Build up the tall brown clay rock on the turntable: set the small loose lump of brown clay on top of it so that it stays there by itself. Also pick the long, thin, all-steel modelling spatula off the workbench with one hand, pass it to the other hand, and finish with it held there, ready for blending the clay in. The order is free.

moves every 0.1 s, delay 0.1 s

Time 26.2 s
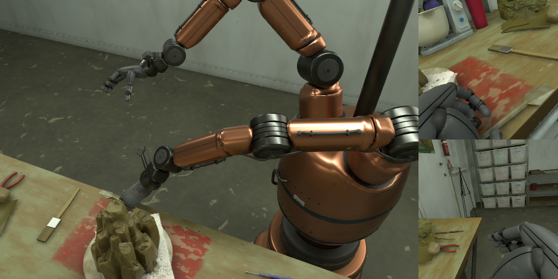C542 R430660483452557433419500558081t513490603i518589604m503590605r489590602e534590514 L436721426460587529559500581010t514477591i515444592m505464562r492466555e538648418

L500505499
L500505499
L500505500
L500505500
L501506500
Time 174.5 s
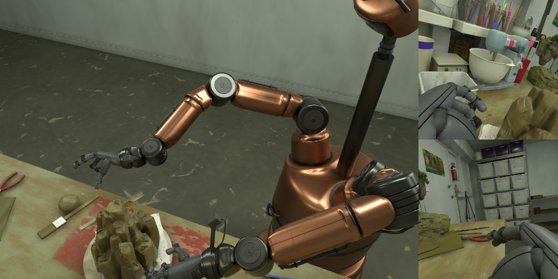C542 R406707438435546439426479563081t513490603i520589604m506590605r492534555e509674499 L473681356431542559565500576026t514487590i513434591m505463562r492466555e593643365

R485511485493502488500
R492506491496501493500
hold
hold
hold
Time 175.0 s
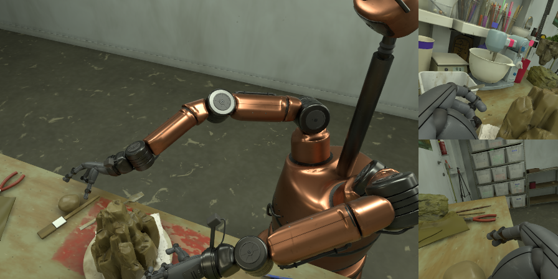C542 R401711433441550437425494566081t513490603i520589604m506590605r492534555e509679491 L473681356431542559565500576026t514487590i513434591m505463562r492466555e593643365

R497505497500501501500t500506501i500495501m499495500
R493511493500502502500
R492514490500502502500t500506501i500494501
R491513490500502502500i500496500m500495500
R492510492
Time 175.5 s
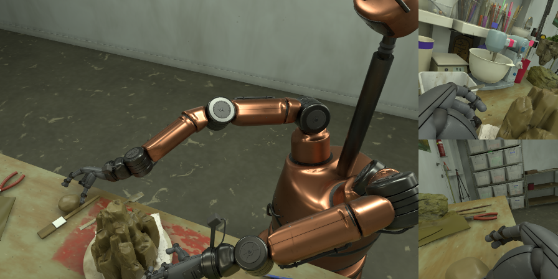C542 R398715430438549439427492568076t513495604i520583606m505585605r492534555e509687482 L473681356431542559565500576026t514487590i513434591m505463562r492466555e593643365

R494508494500501501500
R495505495500501501500
R497503497500501501500t500501500m500499500
R499502498i500498500m500498500
Rt500508502i500495501m500494500r500500498
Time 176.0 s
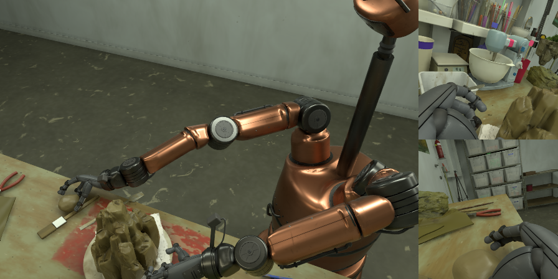C542 R395719427436548440428491569071t513497605i520581605m505581605r492534555e511695473 L473681356431542559565500576026t514487590i513434591m505463562r492466555e593643365

Rt500502500i500499500m500499500r500500501
Rt500507501i500497501m500497500r500500499
Rt500498499i500498500m500496500r500500501
R500499501t500506499i500491500m500488500
Ri500492499m500488500
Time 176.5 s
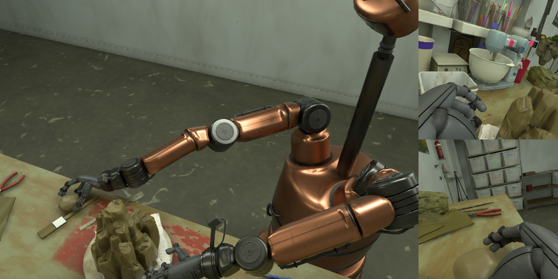C542 R395719427436548440428491569061t513502606i520576606m505575605r492534555e511695473 L473681356431542559565500576026t514487590i513434591m505463562r492466555e593643365

Rt500506499i500492499m500488500
Rt500508499i500490499m500495499
Rt500510500i500495500m500494500
Rt500499500i500495500m500499499
Ri500495500
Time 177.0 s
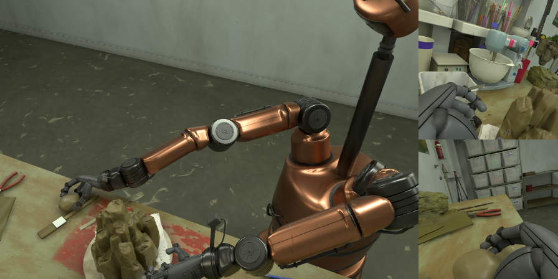C542 R395719427436548440428491569050t513503605i521564606m505566605r492534555e511695473 L473681356431542559565500576026t514487590i513434591m505463562r492466555e593643365

Rt500500499i500497500m500498499
Rt500506500m500496499
Rt500510500i499497499m500495499r500500498
hold
Rm500495499r500500497
hold
Rr500500498
Rr500500498
Rr500500498
Rr500500498
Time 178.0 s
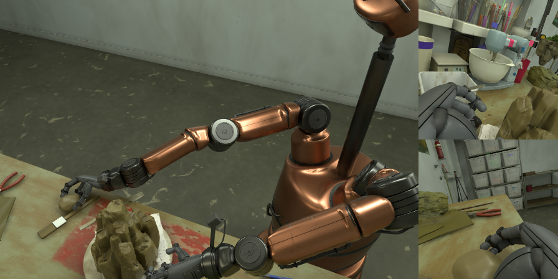C542 R395719427436548440428491569048t512505604i520565605m505566605r492534550e511695473 L473681356431542559565500576026t514487590i513434591m505463562r492466555e593643365

Rr500501498
Ri499496500
hold
Rt500508500r500501499
hold
Rm500495499
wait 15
R501500499i500497500m500496500
Rt500504500i500502500m500501500r500499503
R502499499t500501500i500508500m500507500r500498506
R502499498t500499500i500509500m500508500r500499507
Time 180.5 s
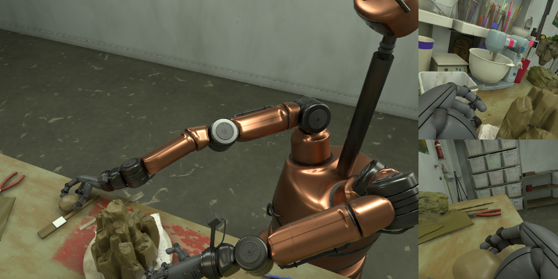C542 R395719427436548440428491569050t512506604i520568606m505568606r492534551e511695474 L473681356431542559565500576026t514487590i513434591m505463562r492466555e593643365

Ri500508500m500507500
R501500500i500504500m500504500
Ri500501500m500501500
hold
Rt500505500i500497500m500495500
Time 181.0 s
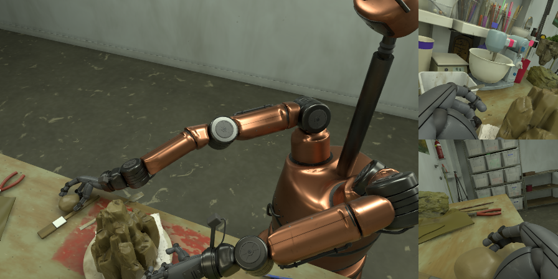C542 R395719426436548440428491569058t512505604i520575606m505575606r492534555e510694474 L473681356431542559565500576026t514487590i513434591m505463562r492466555e593643365

hold
Rt500505500i500497500m500495500
Rt500505500i500496500m500495500
Ri500496500m500495500
Ri500496500m500495500
Ri500496500m500494500
Rt501500500i500496500m500494499
Ri500495500m500494499
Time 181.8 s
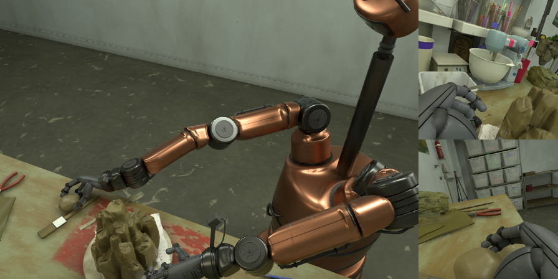C542 R395719427436548440428491569049t512507605i520568606m505569606r492534555e510694474 L473681356431542559565500576026t514487590i513434591m505463562r492466555e593643365

Rm500499499
Rt500501500i500494499
Rt500501500i500494499
hold
Rt500504500i499498500m500499500
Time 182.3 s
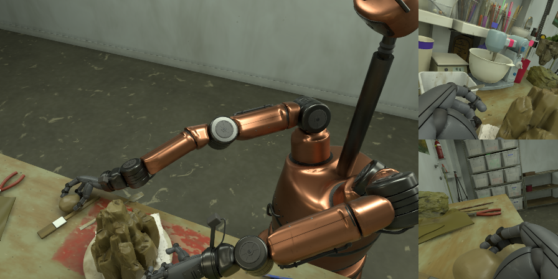C542 R395719427436548440428491569049t513505604i520566606m506568605r492534555e510694474 L473681356431542559565500576026t514487590i513434591m505463562r492466555e593643365

Rt500509500i499496500m500497500r500500498
Rm500496499
Rt500509500i499495499r500500497
hold
Rr500500498
Rr500500498
Rr500500498
Rr500500498
Rr500500498
Rr500501498
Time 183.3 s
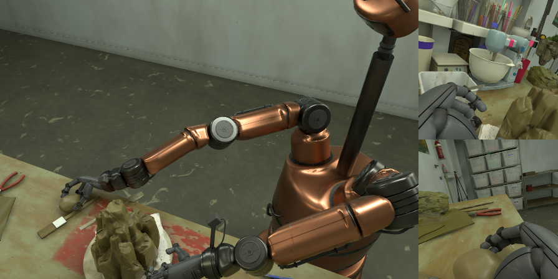C542 R395719426436548440428491569047t512507605i520565605m505567605r492535549e510694474 L473681356431542559565500576026t514487590i513434591m505463562r492466555e593643365

hold
hold
Rt501510499i499494499m500495499r500501499
Rt501511499
hold
Rt501511499i500493499m500494499r500500499
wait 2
R500497500
R501495500t500510500i499494500
R502491500t500509500
R502487502
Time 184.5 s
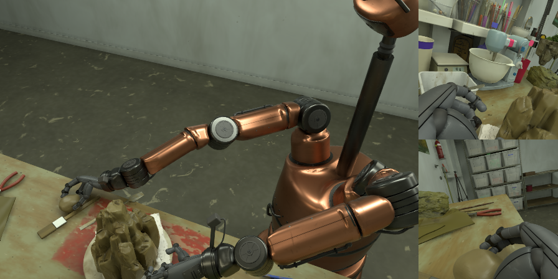C542 R396718426436548440428491569045t512508604i520564605m506566605r492536547e510692475 L473681356431542559565500576026t514487590i513434591m505463562r492466555e593643365

R503483502
R505480502
R507478503
R507478503r500500501
R505486502
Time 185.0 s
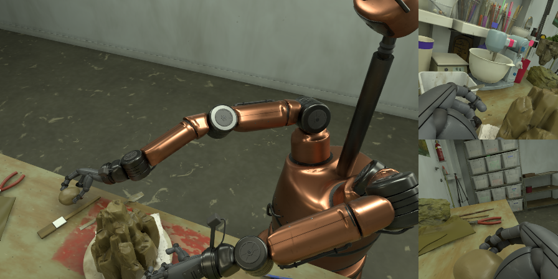C542 R398708427436548440428491569045t512508605i520563606m506566605r492536547e510683481 L473681356431542559565500576026t514487590i513434591m505463562r492466555e593643365

hold
Rm500496499
hold
hold
R501494500
R503488501500499501500
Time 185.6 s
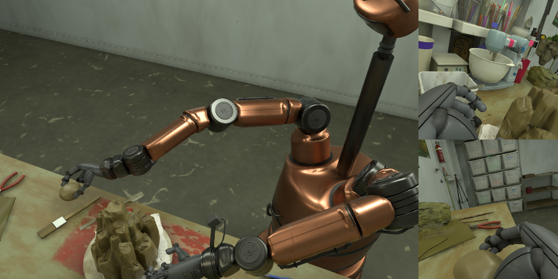C542 R399706428436548440428491569044t511508605i520563606m506566605r492536548e510681482 L473681356431542559565500576026t514487590i513434591m505463562r492466555e593643365

R505481501
R505476502500499501500
R507470500499498502500
R509467499499497502500
R512462499499497502500
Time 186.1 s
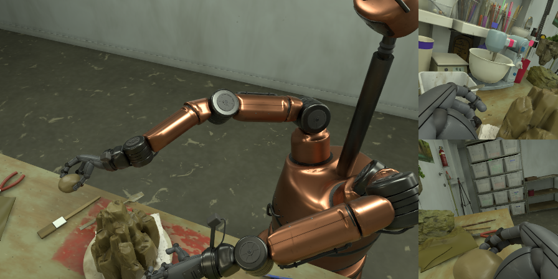C542 R401694428436546438427489567044t511508605i520563606m506566605r492536548e511672487 L473681356431542559565500576026t514487590i513434591m505463562r492466555e593643365

R514459498499497503500e505478513
R517455494499497503500
R520454489499497503500
R524455483499496503500
R526458479499496503500
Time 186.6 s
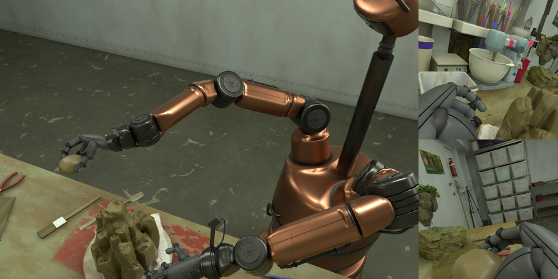C542 R410671424438542434424487563044t511508605i520563606m506566605r492536548e516659491 L473681356431542559565500576026t514487590i513434591m505463562r492466555e593643365

R526464477500497503500
R527470473499497503500
R528475470499497503500
R529479468499497504500
R529484465499497503500
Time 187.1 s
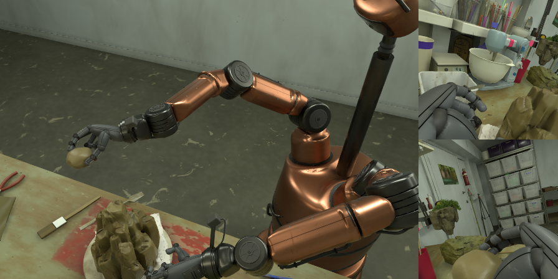C542 R425655410440537429421483559044t511508605i520563606m506566605r492536548e521651486 L473681356431542559565500576026t514487590i513434591m505463562r492466555e593643365

R530487463499497503500
R528491464499497503500
R526495468500497503500e504501485
R522500473500497502500
R520503477499497502500
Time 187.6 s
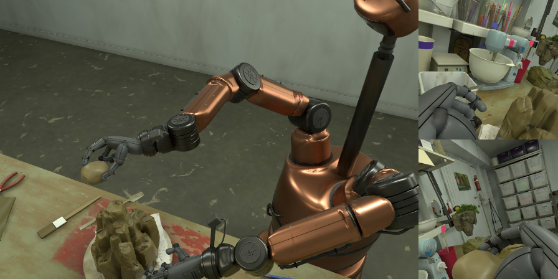C542 R440650391442533426419479554044t511508605i520563606m506566605r492536548e524651478 L473681356431542559565500576026t514487590i513434591m505463562r492466555e593643365

R517506481
R514508483500499501500
R510508488500499501500
R508507491499499501500
R507504493500499501500
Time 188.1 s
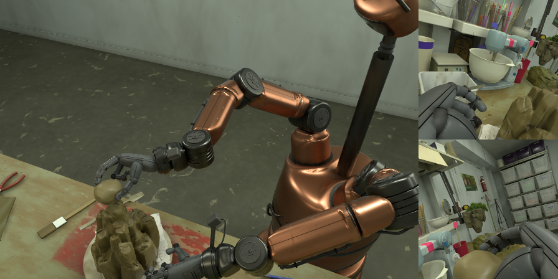C542 R447654382443531424418478552044t511508605i520563606m506566605r492536548e525651474 L473681356431542559565500576026t514487590i513434591m505463562r492466555e593643365

R505503495
hold
hold
hold
hold
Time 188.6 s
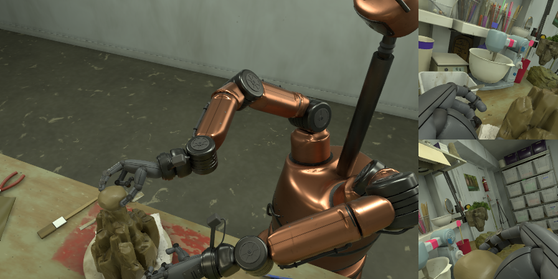C542 R449655380443531424418477552044t511508605i520563606m506566605r492536548e525652473 L473681356431542559565500576026t514487590i513434591m505463562r492466555e593643365

R499500500
R498502500
R498504500
R498504501
R499504501
R500503501
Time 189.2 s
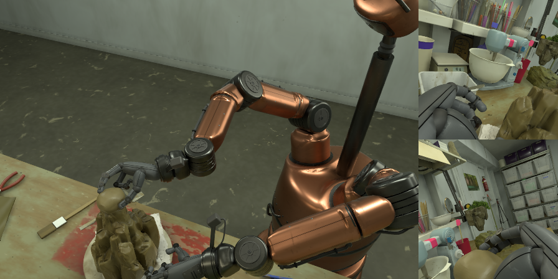C542 R447657380443531424418477552044t511508605i520563606m506566605r492536548e525653473 L473681356431542559565500576026t514487590i513434591m505463562r492466555e593643365

R501502500
R501502500
hold
R500501501
hold
